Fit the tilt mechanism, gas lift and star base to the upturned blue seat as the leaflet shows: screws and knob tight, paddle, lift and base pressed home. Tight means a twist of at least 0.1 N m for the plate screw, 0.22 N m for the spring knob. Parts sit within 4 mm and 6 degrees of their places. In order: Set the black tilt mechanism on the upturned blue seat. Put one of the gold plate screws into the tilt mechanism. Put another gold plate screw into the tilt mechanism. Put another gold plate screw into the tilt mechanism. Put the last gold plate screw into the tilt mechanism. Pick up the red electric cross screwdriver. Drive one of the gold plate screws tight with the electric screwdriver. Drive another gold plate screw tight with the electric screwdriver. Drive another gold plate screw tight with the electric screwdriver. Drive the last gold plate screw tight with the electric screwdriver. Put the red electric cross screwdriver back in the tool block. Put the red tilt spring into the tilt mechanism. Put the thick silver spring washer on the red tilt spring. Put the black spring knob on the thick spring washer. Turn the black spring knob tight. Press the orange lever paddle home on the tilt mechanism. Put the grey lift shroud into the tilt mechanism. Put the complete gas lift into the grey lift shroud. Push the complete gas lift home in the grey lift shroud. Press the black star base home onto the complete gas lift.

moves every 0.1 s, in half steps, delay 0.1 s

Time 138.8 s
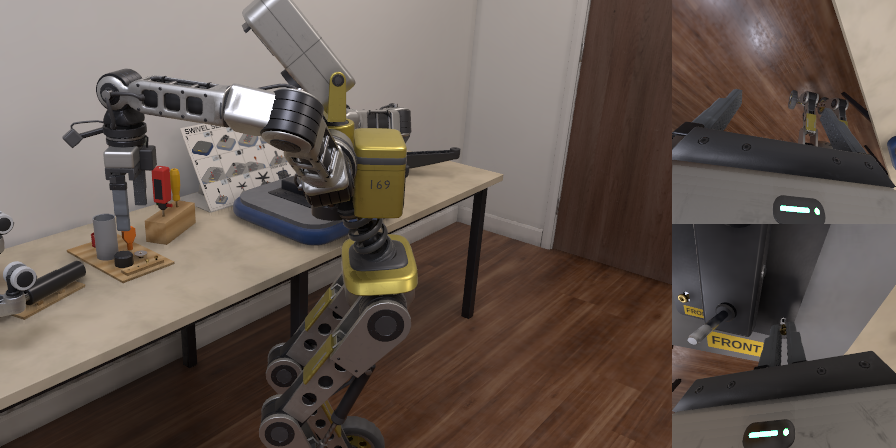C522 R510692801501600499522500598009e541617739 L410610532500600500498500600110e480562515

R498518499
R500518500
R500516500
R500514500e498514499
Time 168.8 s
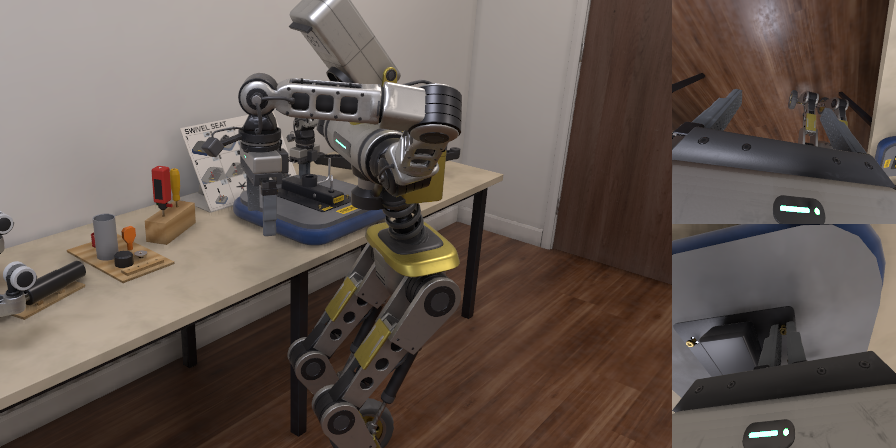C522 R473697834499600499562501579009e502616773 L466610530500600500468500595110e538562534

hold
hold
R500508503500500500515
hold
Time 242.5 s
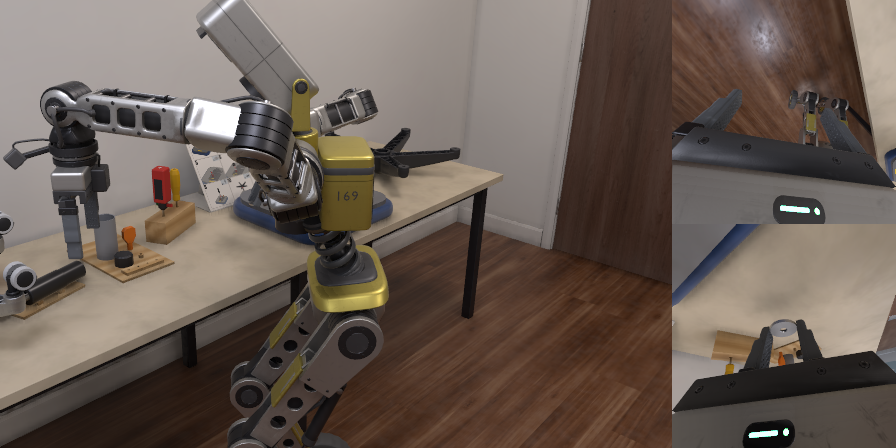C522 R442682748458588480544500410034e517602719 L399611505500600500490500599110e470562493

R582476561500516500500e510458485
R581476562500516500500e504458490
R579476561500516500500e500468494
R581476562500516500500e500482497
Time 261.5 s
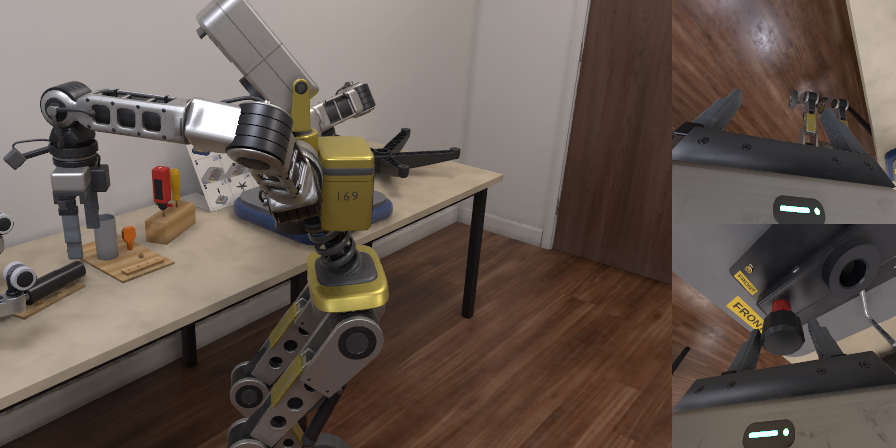C522 R498676791519598509456500590064e513598722 L399611505500600500490500599110e470563493

R498500499495500512500
R498502499491500519500
R497502497489500525500
R498500499490500521500
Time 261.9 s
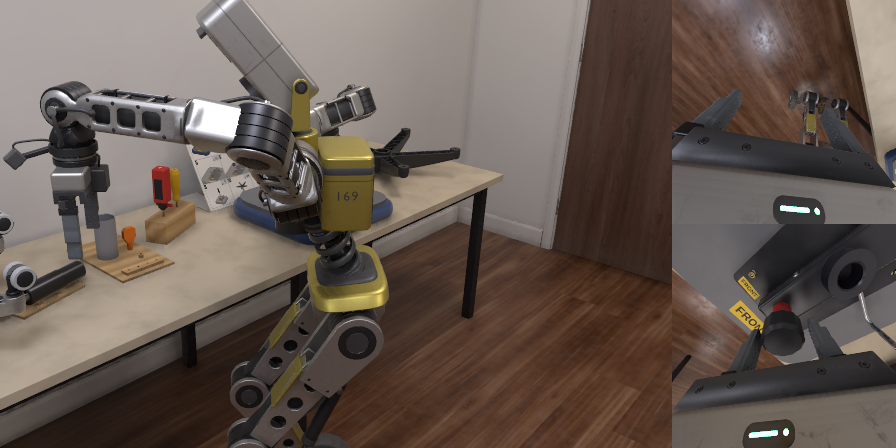C522 R497676790506600503456500590064e514601722 L399611505500600500490500599110e470563493

R498500499494500513500
hold
R500500500499500502500
hold
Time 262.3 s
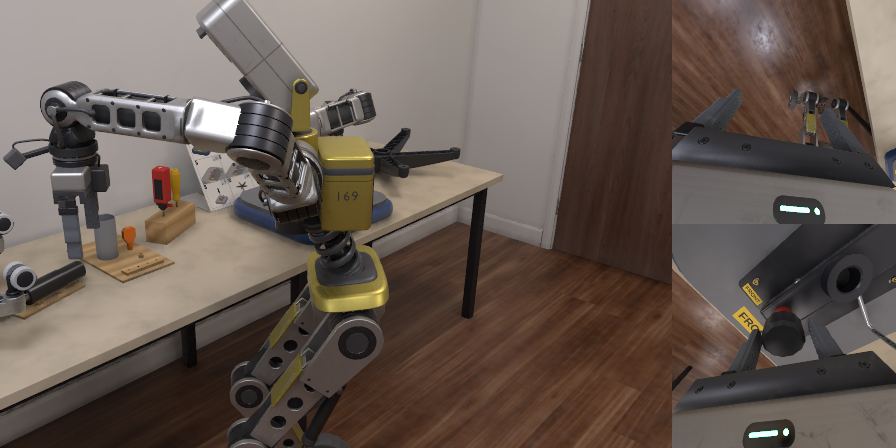C522 R497676790500600500456500590064e514603722 L399611505500600500490500599110e470563493

R500500500500500500484
hold
hold
hold
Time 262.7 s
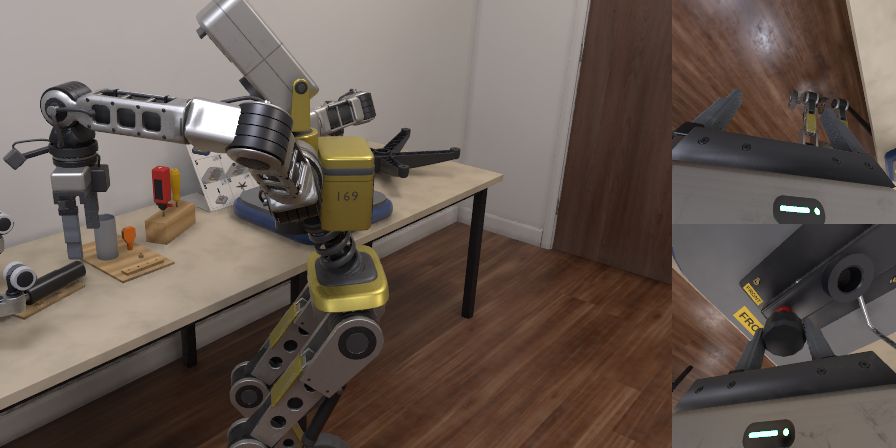C522 R497676790500600500456500590051e514603722 L399611505500600500490500599110e470563493

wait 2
R500500503500544500500
R500500503500588500500e497500503
R500500503500602500500
R500500503500604500500
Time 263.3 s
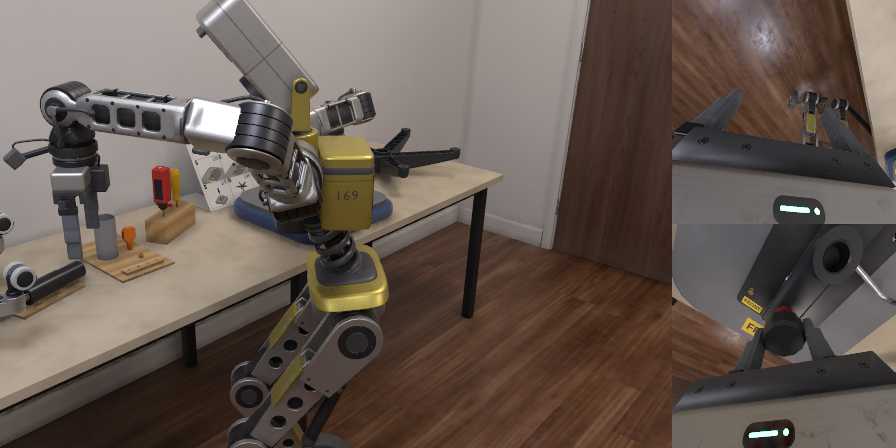C522 R497676790500600500505500600051e514603722 L399610505500600500490500599110e470562493

R500500503500604500500
R500500503500604500500
R500500503500604500500e496492502
R500500503500604500500
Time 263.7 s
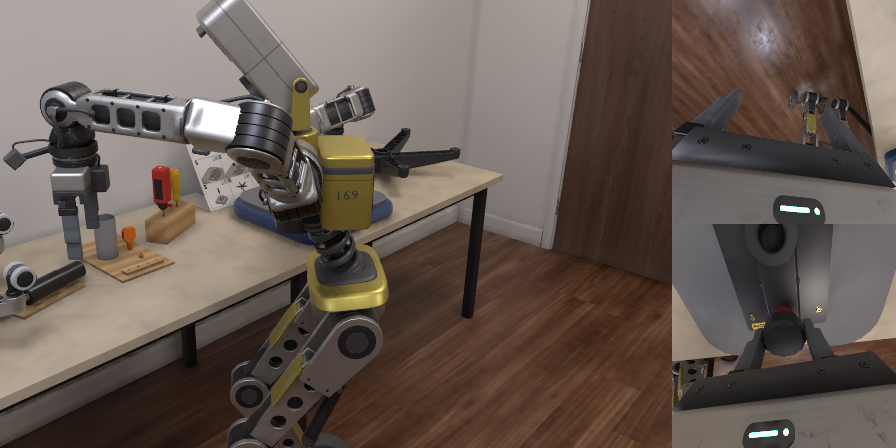C522 R497676790500600500574500568051e513600722 L399611505500600500490500599110e470562493

R499500504500604500500
R500500506500604500500e493494505
R502500504500604500500
R502500504500606500500
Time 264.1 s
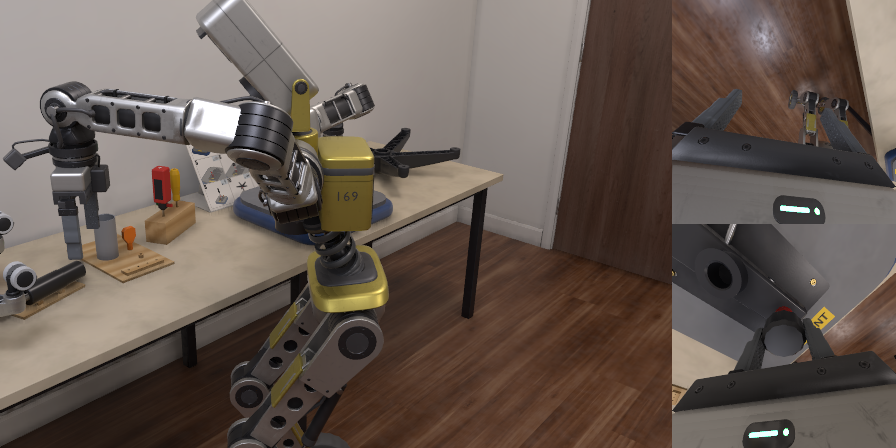C522 R497676790500600500600500497052e512598723 L399611505500600500490500599110e470563493

R502500504500606500500
R502500504500604500500e493492505
R502500504500604500500
R502500504500604500500
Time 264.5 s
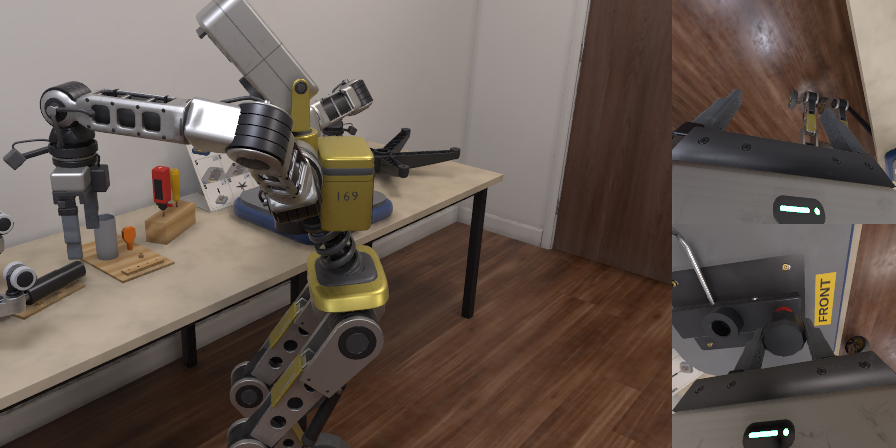C522 R497676790499600500568500427051e510596724 L399611505500600500490500599110e470562493

R502500504500604500500
R502500504500604500500e490490505
R503500503498604499500
R503500503498606499500
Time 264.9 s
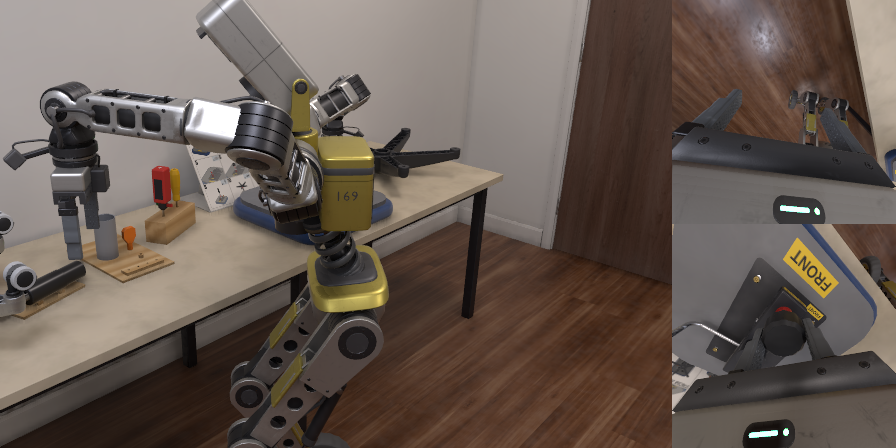C522 R497676790500600500498500400051e508593724 L399611505500600500490500599110e470563493

R503500503500606500500e488488508
R503500503500604500500
R503500503498604499500
R503500503500598500500e486490507
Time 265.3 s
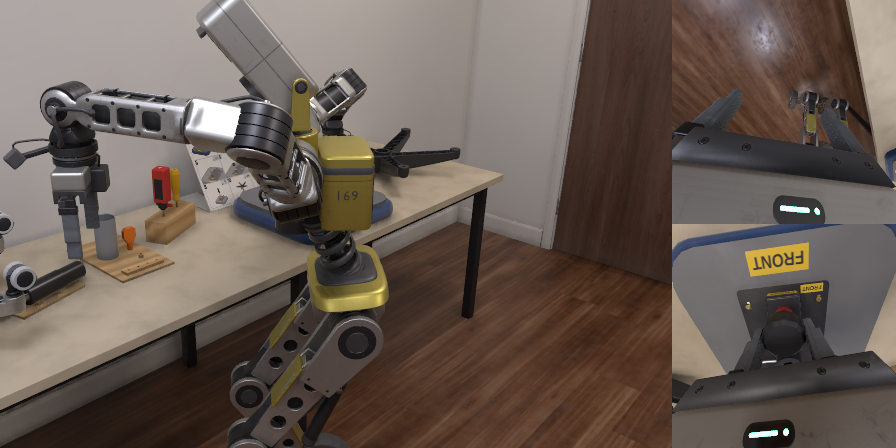C522 R497676790500600500428500431052e505589726 L399611505500600500490500599110e470562493

R502500501500562500500
hold
hold
hold
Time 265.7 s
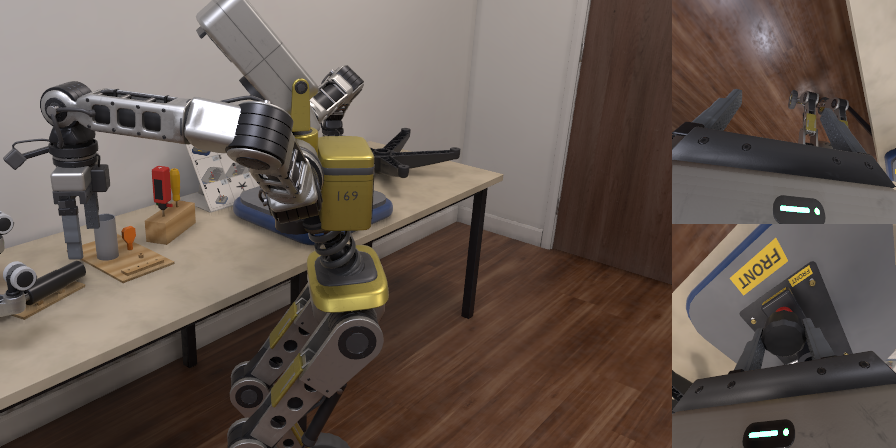C522 R497676790500600500412500452051e504588726 L399611505500600500490500599110e470562493

R502500501500502500513
hold
hold
hold
R500500500500476500500
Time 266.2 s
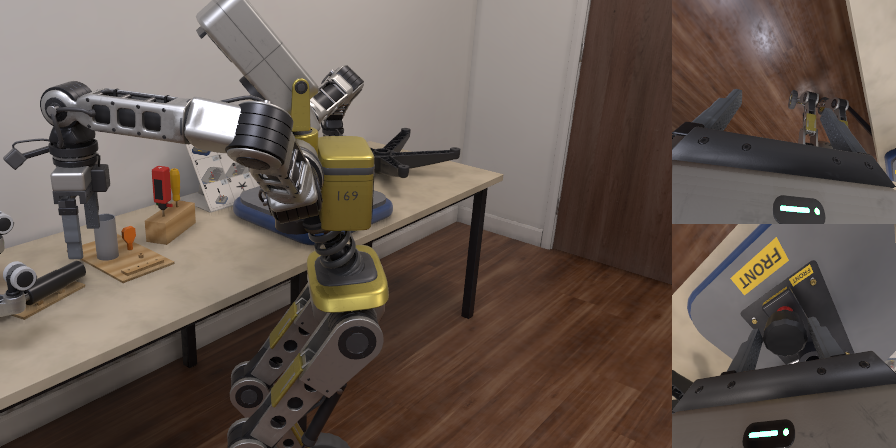C522 R497676790500600500412500453064e504588726 L399611505500600500490500599110e470562493

R500500500500432500500
R500500500500404500500
R500500500500396500500e518520494
R501500498500394500500
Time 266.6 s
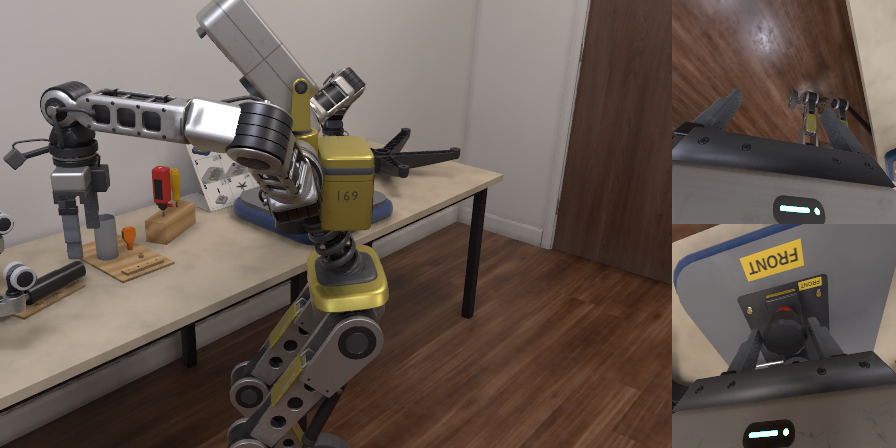C522 R497676790500600500448500415064e507591725 L399611505500600500490500599110e470562493

R501502498500394500500
R500502500500394500500
R500500500500394500500
R500500500500394500500e510518498
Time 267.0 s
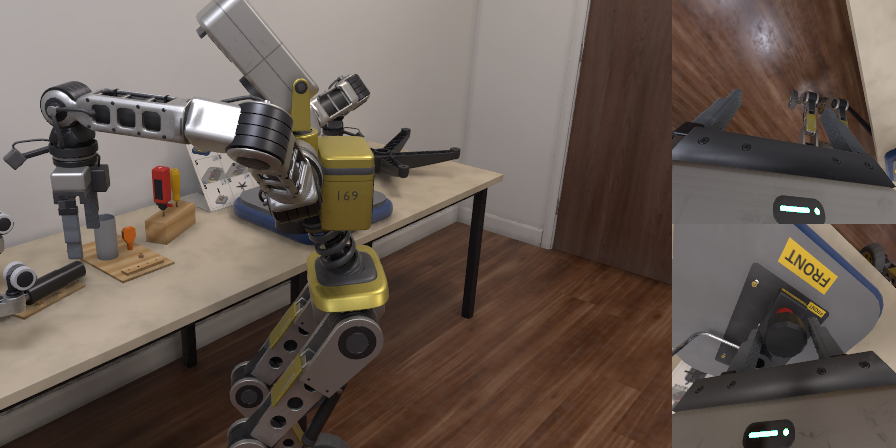C522 R497676790500600500525500403064e509594724 L399611505500600500490500599110e470562493

R500500500500394500500
R500500500500394500500
R500500500501394498500
R500500500500394500500e508518497
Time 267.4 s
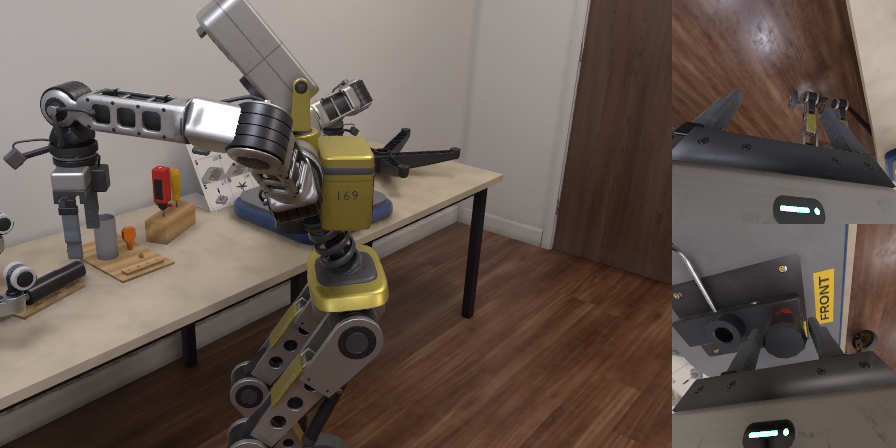C522 R497676790500600500587500451064e511597724 L399611505500600500490500599110e470562493

R500500500500394500500
R500500500500394500500
R500500500500394500500
R500500500500394500500
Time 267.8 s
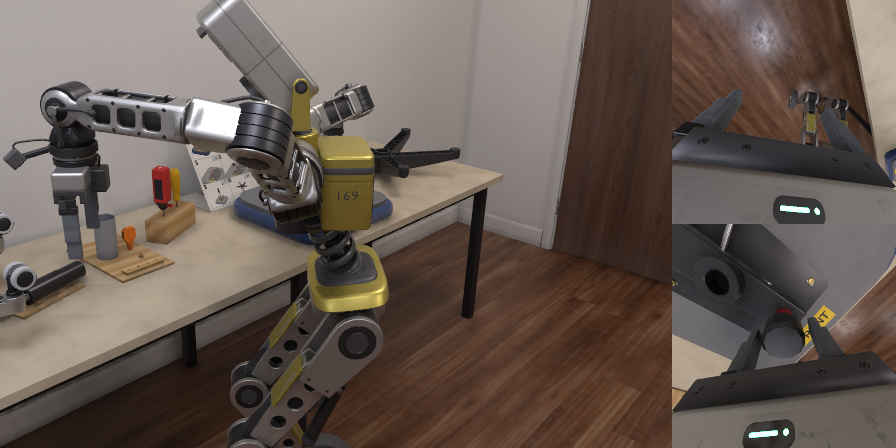C522 R497676790500600500596500529064e512600723 L399611505500600500490500599110e470562493

R500500500500394500500
R500502500500394500500e507516495
R500502500500394500500
R500500500500394500500
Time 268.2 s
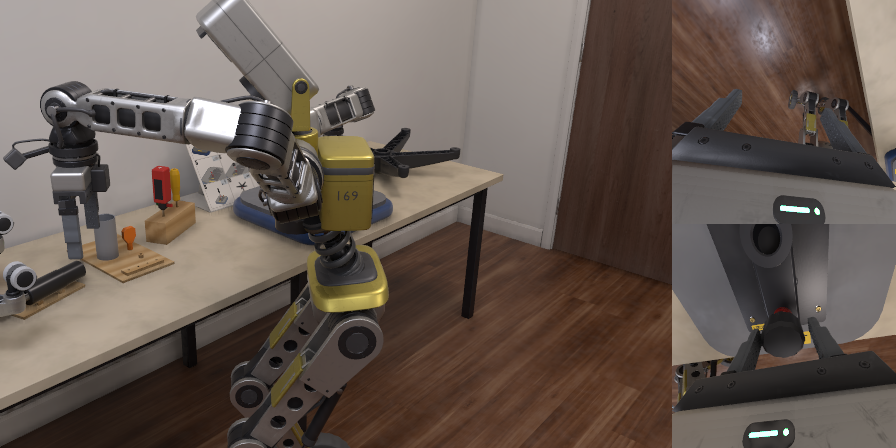C522 R497676790500600500545500589064e513602722 L399611505500600500490500599110e470563493

R500500500500394500500
R500500500500396500500
R500500500500396500500
R500500500500394500500e503512500
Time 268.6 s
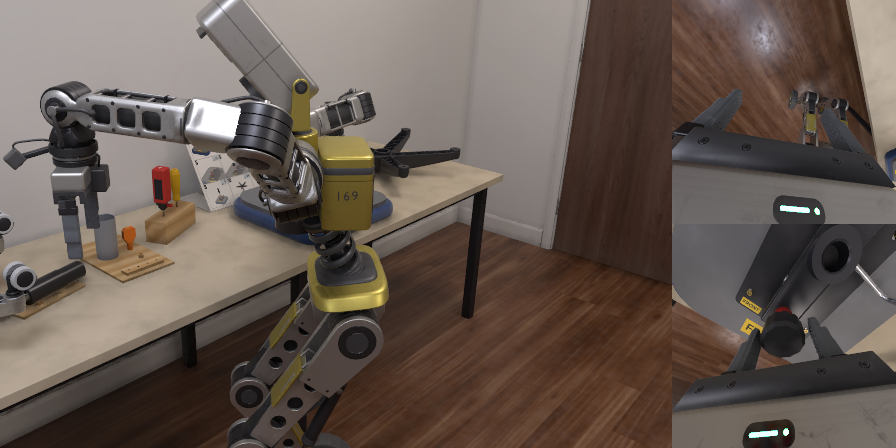C522 R497676790500600500468500595064e514603722 L399611505500600500490500599110e470562493

R500500500500394500500
R500500500500418500500
R500500500500460500500
hold
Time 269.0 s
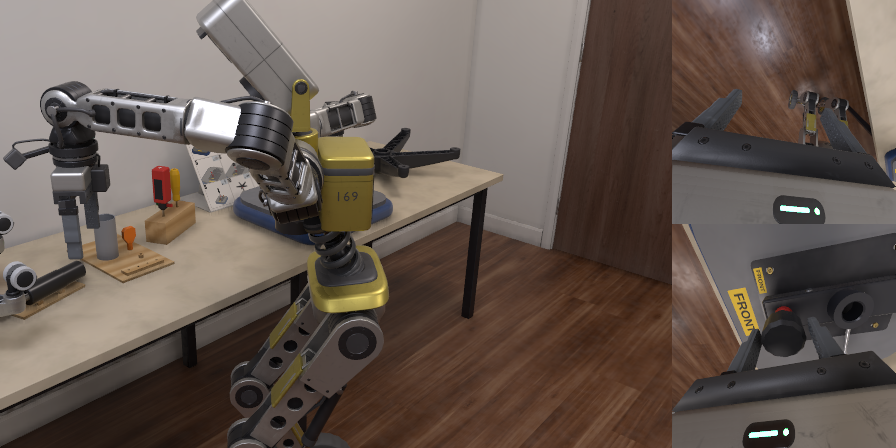C522 R497676790500600501416500554064e514605722 L399611505500600500490500599110e470563493

hold
R500500500498500499484
hold
hold
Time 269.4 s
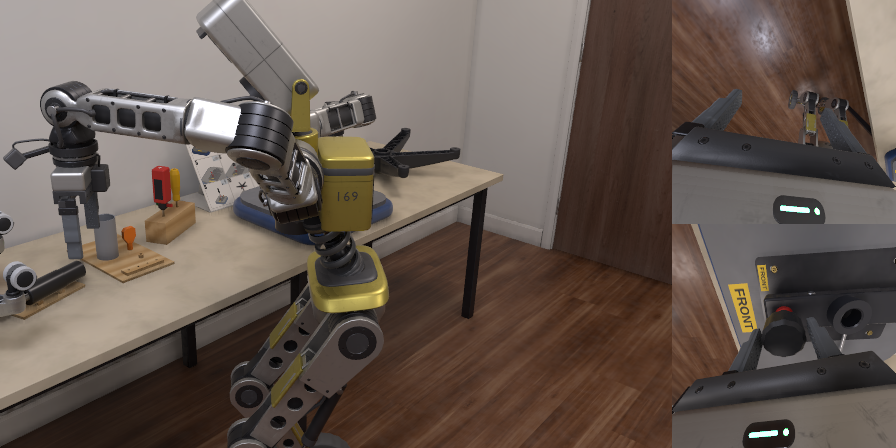C522 R497676790500600500415500553051e514605722 L399611505500600500490500599110e470563493

hold
R500500500500508500500
R500500500500546500500
R500500500500586500500e499496502
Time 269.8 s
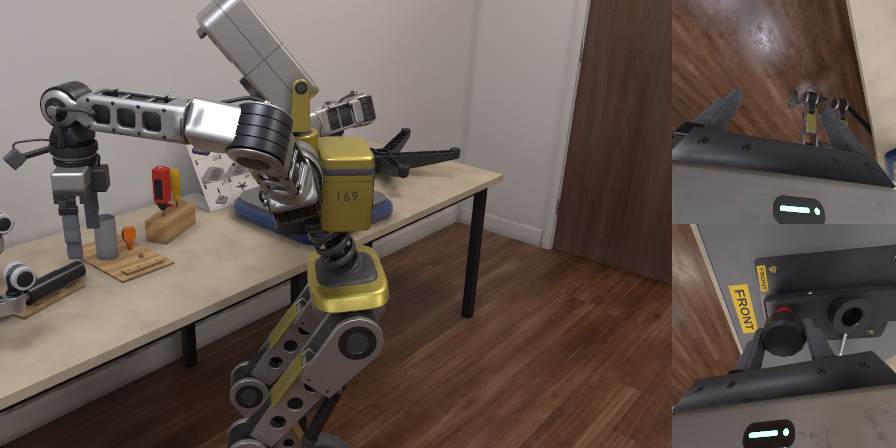C522 R497676790500600500424500565051e514604722 L399611505500600500490500599110e470563493

R500500500500602500500
R499500502500606500500
R499500502500606500500e497498503
R499500502500606500500
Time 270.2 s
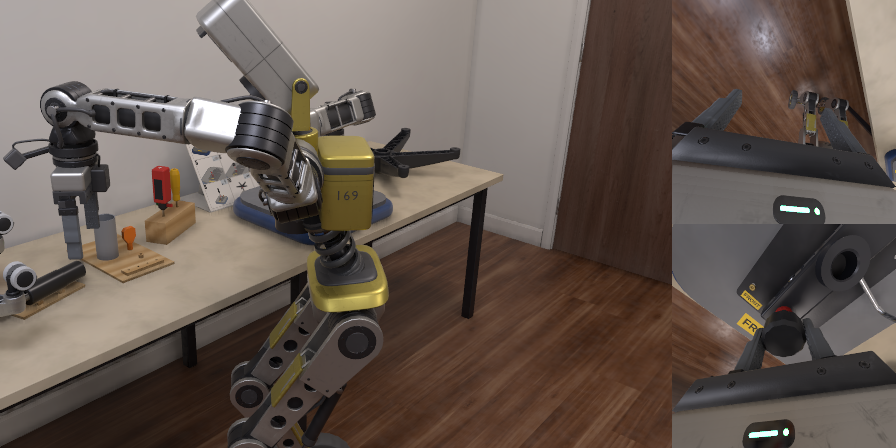C522 R497676790500600500492500600051e514603722 L399611505500600500490500599110e470562493

R499500502500606500500
R497500503500606500500
R499500504500606500500
R499500504500606500500e495494503
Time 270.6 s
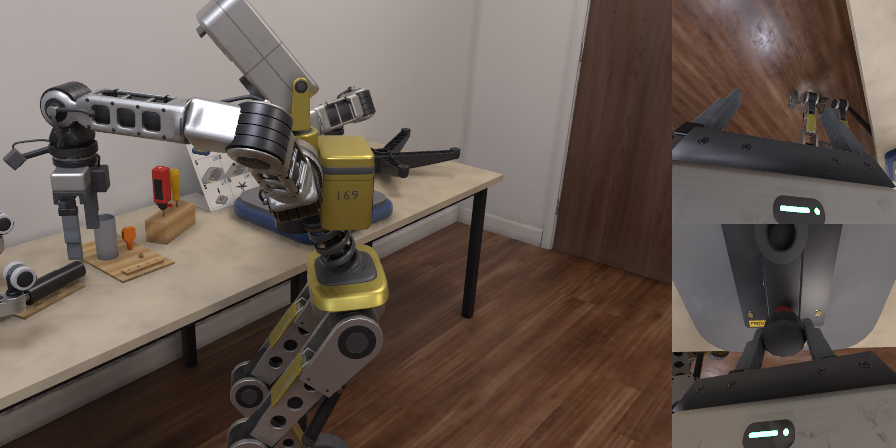C522 R497677790500600500566500575051e513601722 L399611505500600500490500599110e470562493

R499500504500606500500
R499500504500606500500
R500500506500606500500
R500500506500606500500e493494505
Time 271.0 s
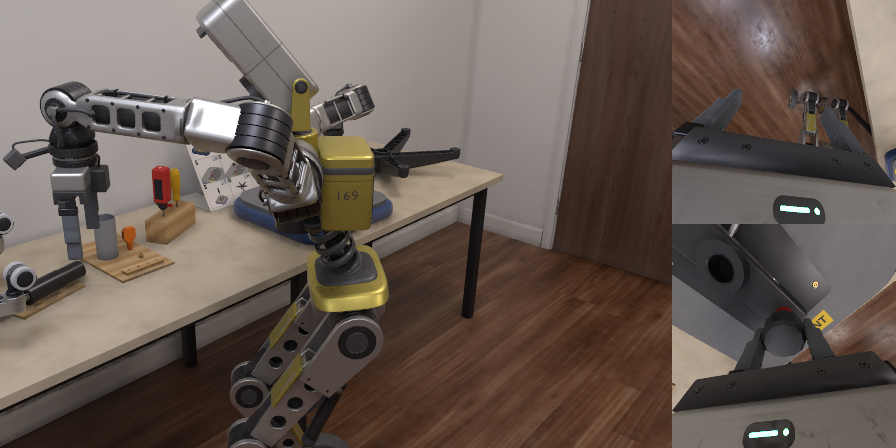C522 R497677789500600499600500504051e512599723 L399611505500600500490500599110e470562493

R500500506501606498500
R502500507501608498500
R503500505501608498500e493492505
R503500505501606498500
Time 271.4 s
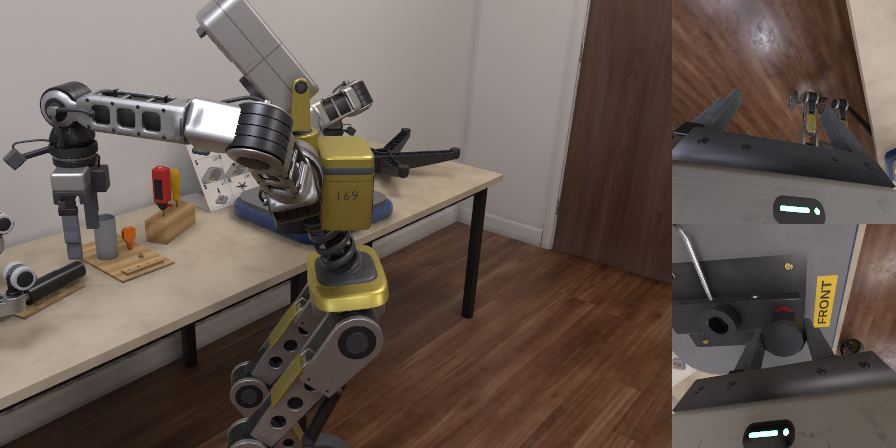C522 R497677790500600500572500431051e511597724 L399611505500600500490500599110e470562493

R503500505500606500500
R503500505500606500500
R505500504501606498500
R505500504500606497500e489490506
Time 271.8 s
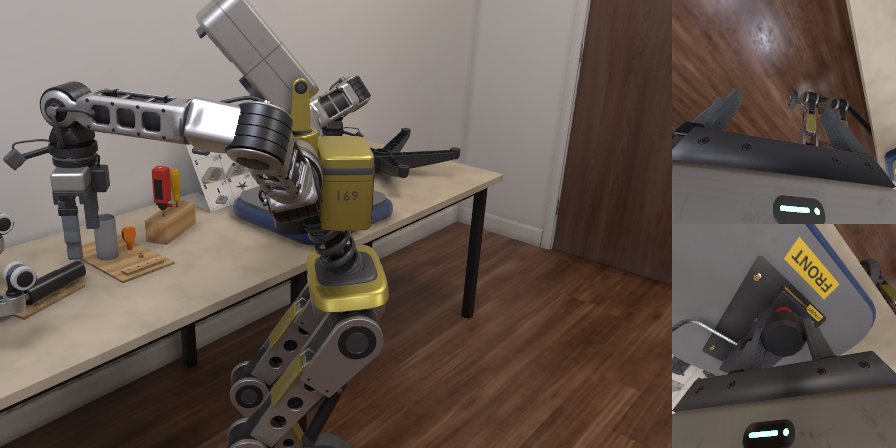C522 R497677790499600500500500400051e508593725 L399611505500600500490500599110e470562493

R505500504498606499500
R503500503500606500500
R504500501500606500500
R504500501500600500500
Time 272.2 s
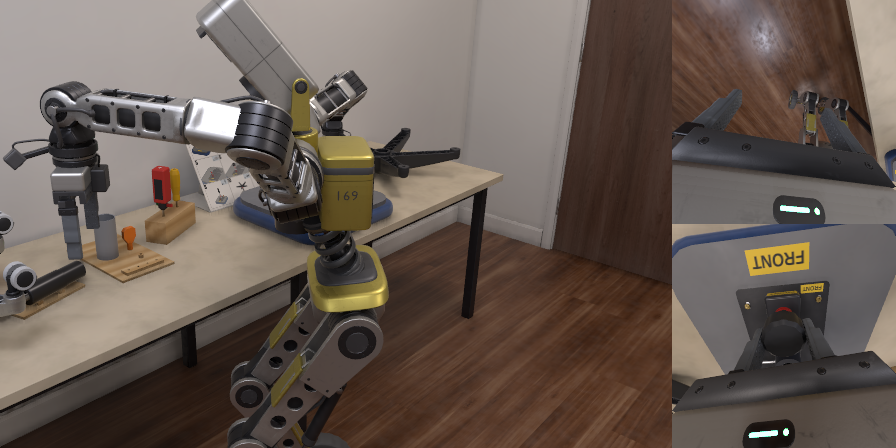C522 R497677790499600500428500430051e506590726 L399611505500600500490500599110e470562493

R504500501498562499500
R503500500498522499500
hold
hold
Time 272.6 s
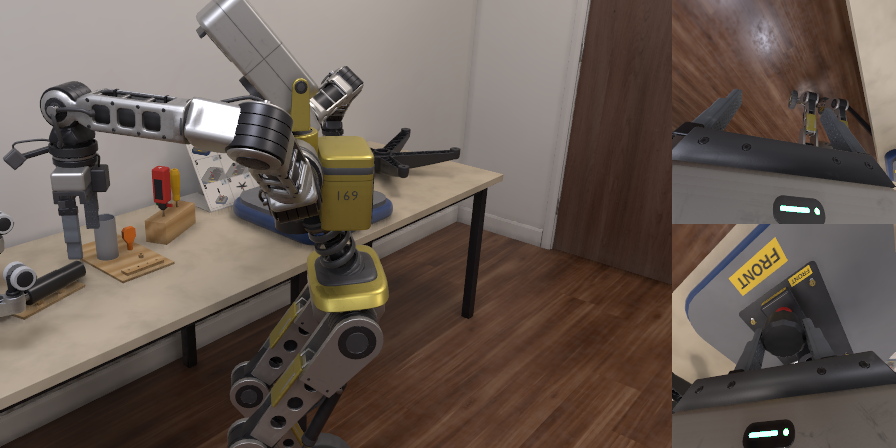C522 R497677790500600500412500453051e504589726 L399611505500600500490500599110e470562493

R503500500500500500513
hold
hold
hold
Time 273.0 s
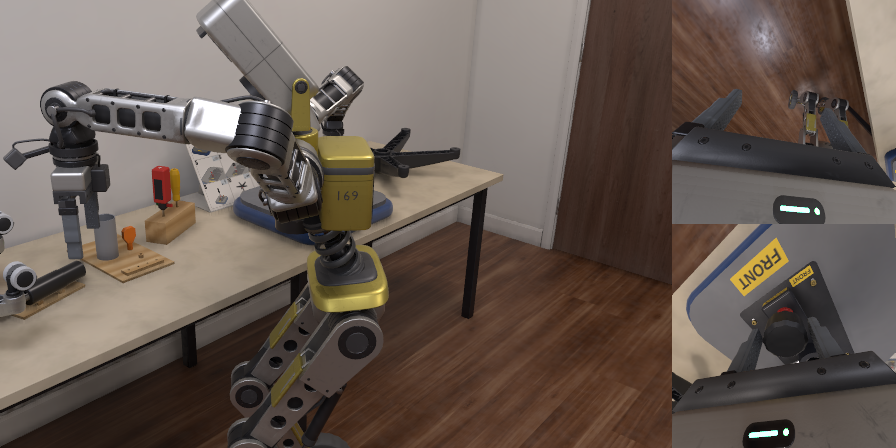C522 R497677790500600500412500453064e504589726 L399611505500600500490500599110e470562493

R500500500500492500500
R500500500500454500500e511510496
R500500500500416500500
R500500500500398500500
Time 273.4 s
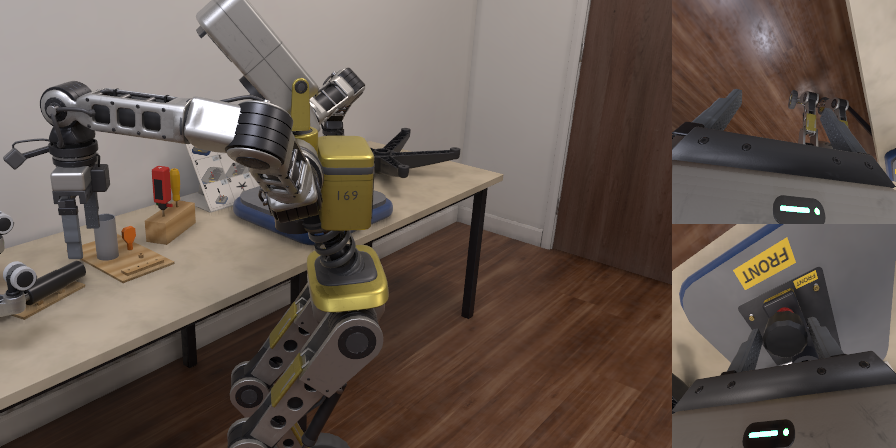C522 R497677790500600500432500427064e506591726 L399611505500600500490500599110e470562493

R500500500500394500500
R500500500500394500500e516518490
R499500502500394500500
R500500500500394500500
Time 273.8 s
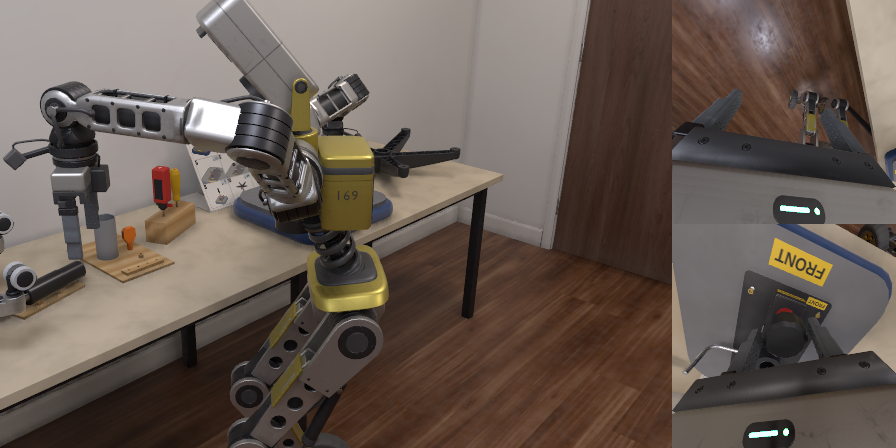C522 R497677790500600500506500400064e509594725 L399611505500600500490500599110e470562493

R500500500500394500500
R500500500500394500500
R500500500500394500500e511516494
R500500500500394500500
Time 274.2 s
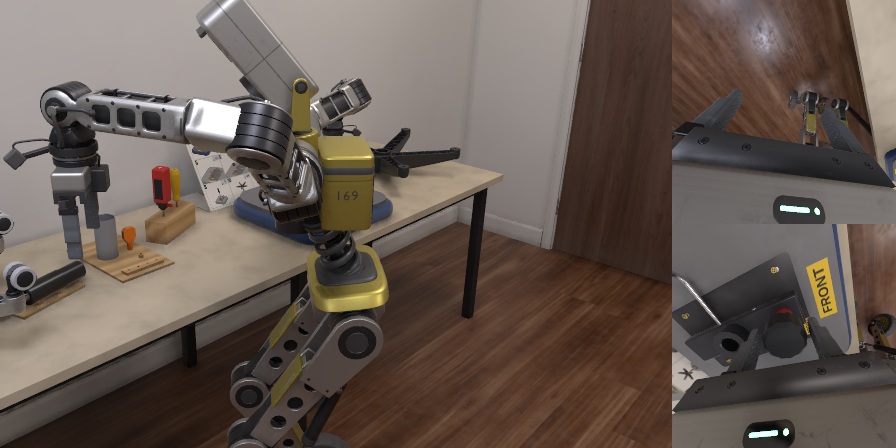C522 R497677790500600500576500435064e510597724 L399611505500600500490500599110e470562493

R500500500500394500500
R500500500500394500500
R500500500500394500500
R500500500500394500500e507518498
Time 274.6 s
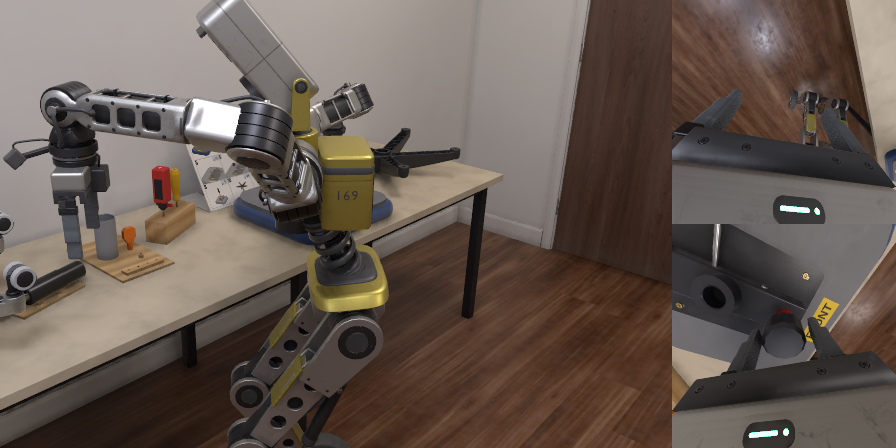C522 R497677790500600500600500510064e511599723 L399611505500600500490500599110e470562493

R500500500500396500500
R500500500500396500500
R500500500500394500500
R500500500499394502500
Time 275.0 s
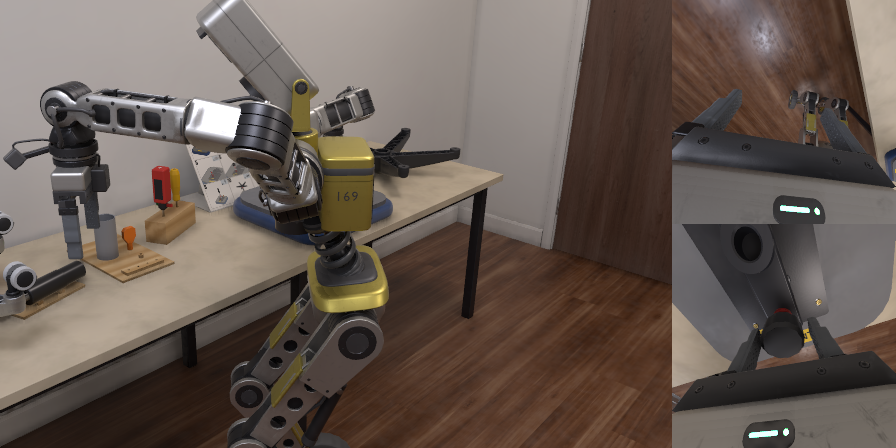C522 R497677790501600500563500578064e513602723 L399611505500600500490500599110e470563493

R500500500499394502500
R500500500500394500500e504512498
R500500500500394500500
R500500500500394500500
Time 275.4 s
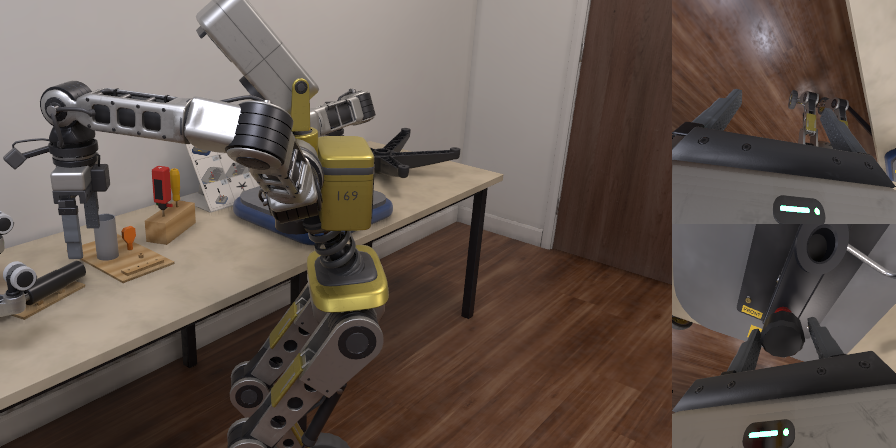C522 R497677790500600500487500599064e513604722 L399610505500600500490500599110e470562493

R500500500500394500500
R500500500500394500500
R500500500500402500500e503512500
R500500500500438500500
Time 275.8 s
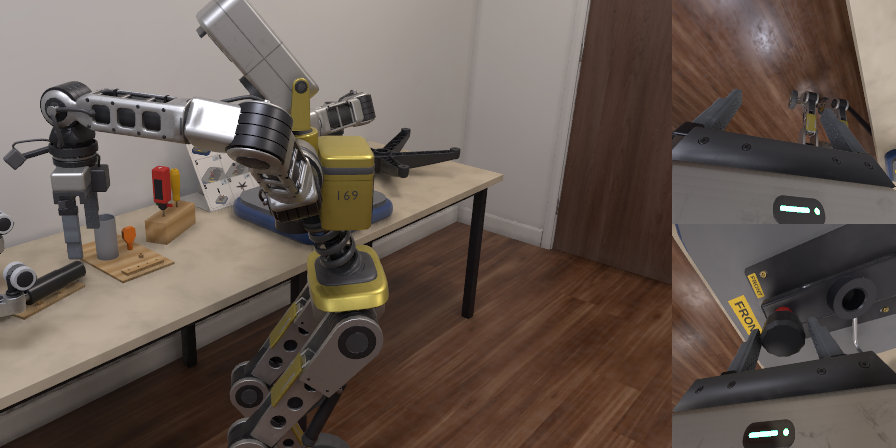C522 R497677790500600500421500561064e514605722 L399611505500600500490500599110e470562493

hold
hold
R500500500500500500500
R500500500500500500484
hold
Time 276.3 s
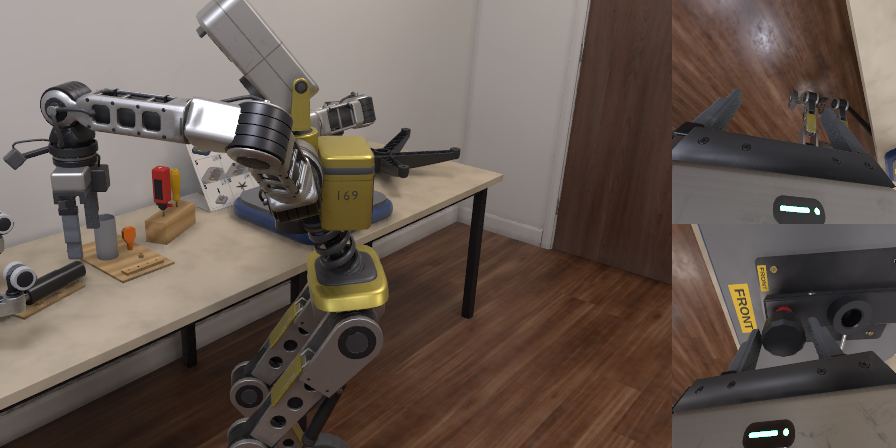C522 R497677790500600500415500553064e514606722 L399611505500600500490500599110e470562493

hold
hold
R500500500500524500500
R500500500500566500500
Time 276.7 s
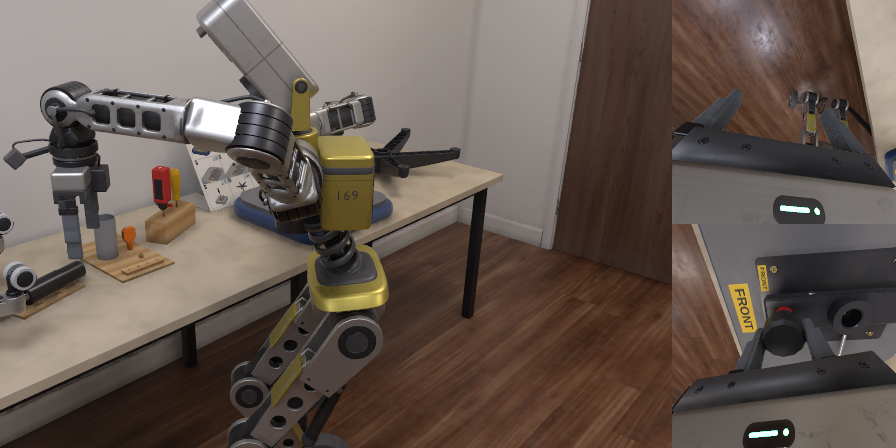C522 R497677790500600500417500555051e514605722 L399611505500600500490500599110e470562493

R500500500500596500500
R499500502500606500500
R499500502500606500500e497498503
R499500502500606500500
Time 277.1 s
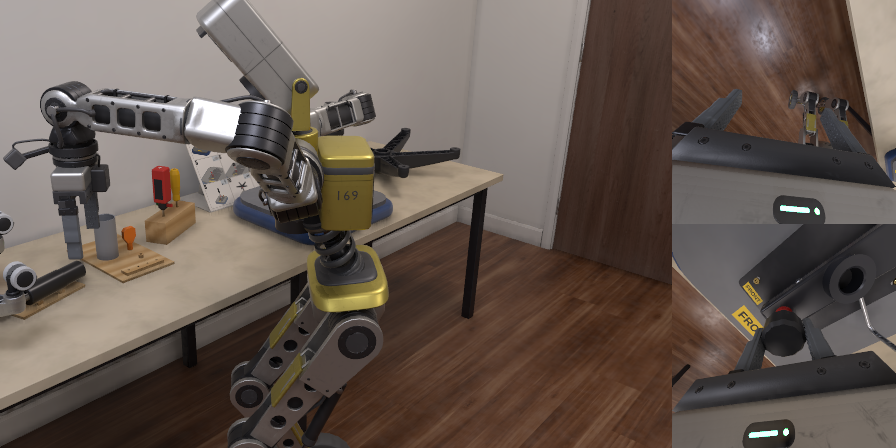C522 R497677790500600500473500596051e514604722 L399611505500600500490500599110e470562493

R499500502500606500500
R497500503500606500500
R497500503500606500500
R499500504500606500500e496496502
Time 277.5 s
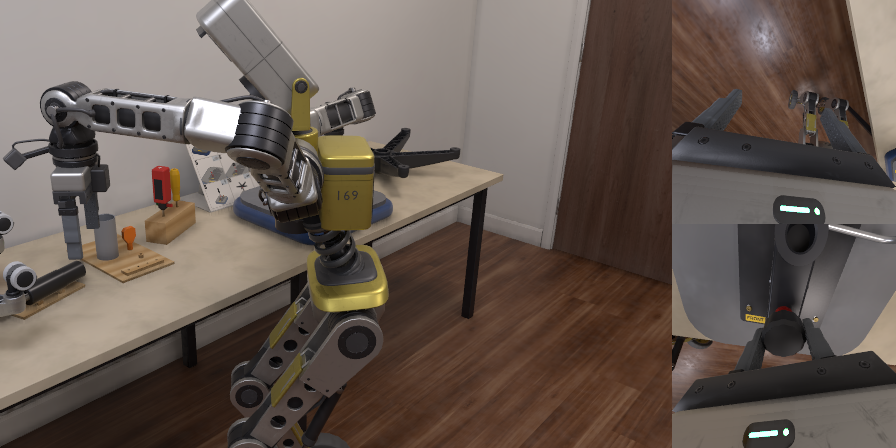C522 R497677790500600500550500587051e513601722 L399611505500600500490500599110e470562493

R499500504500606500500
R499500504500606500500
R500500506500606500500
R500500506500606500500e493492505
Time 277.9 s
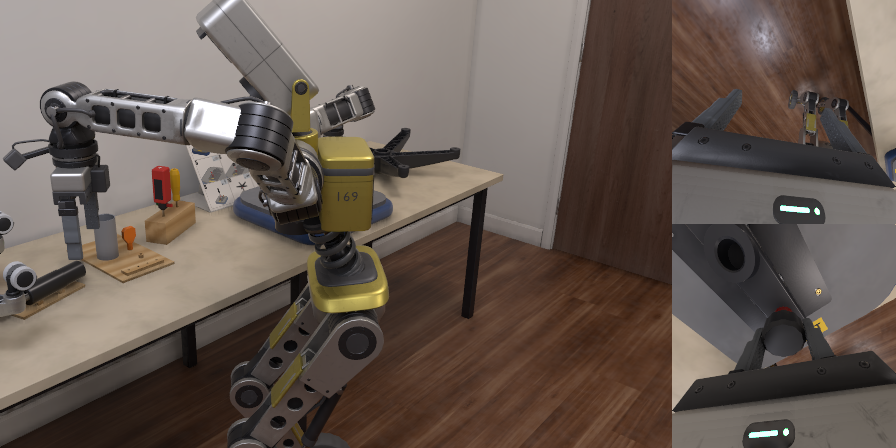C522 R497677789500600500597500524051e512599723 L399611505500600500490500599110e470563493

R500500506500608500500
R500500506500608500500
R502500507501606498500e493494505
R503500505501606498500
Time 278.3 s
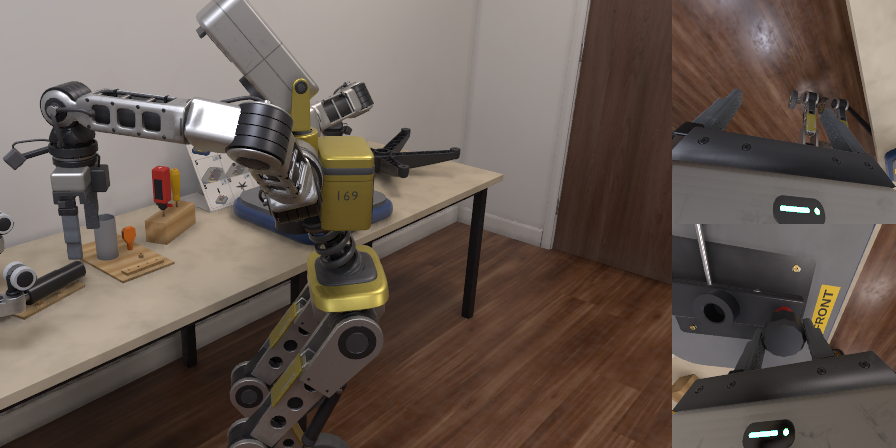C522 R497677789500600499584500446051e511597723 L399611505500600500490500599110e470562493

R503500505500606500500
R503500505500606500500
R505500504501606498500
R505500504500606497500e490490505
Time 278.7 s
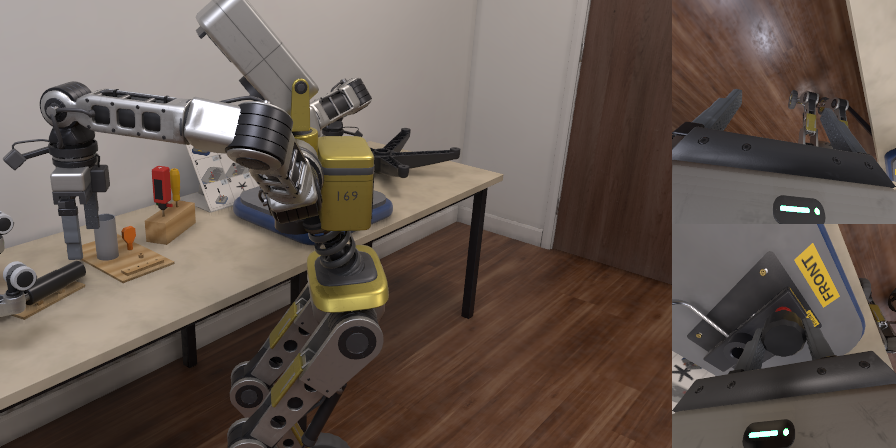C522 R497677790499600500520500402051e509594724 L399611505500600500490500599110e470562493

R505500504500606497500
R503500503500608500500
R504500501500608500500
R504500501498606499500
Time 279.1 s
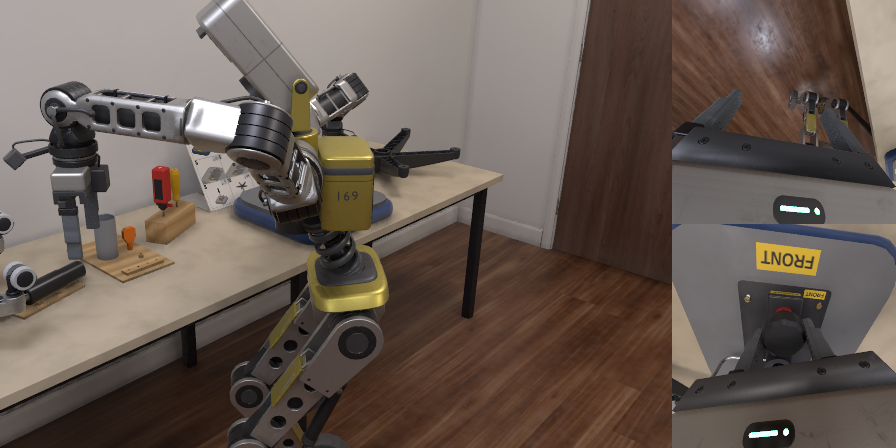C522 R497677790499600500443500418051e506591725 L399611505500600500490500599110e470563493

R504500501498582499500e489490504
R503500500500540500500
hold
hold
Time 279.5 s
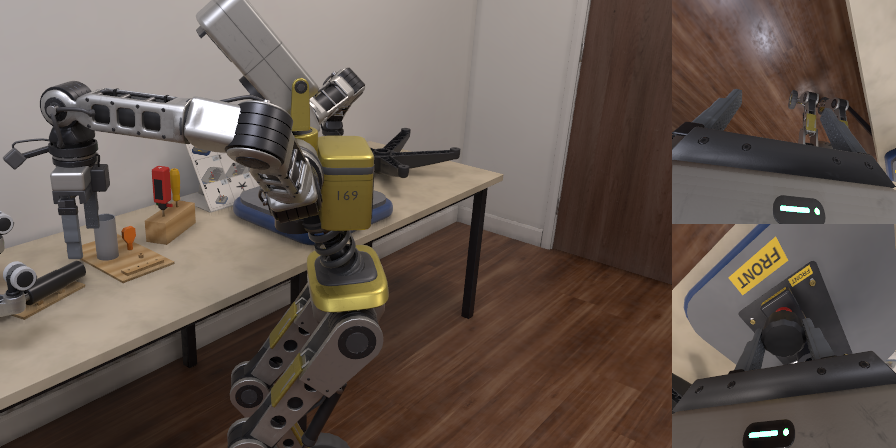C522 R497677790499600500412500453051e505590726 L399611505500600500490500599110e470562493

R503500500498498499513
hold
hold
hold
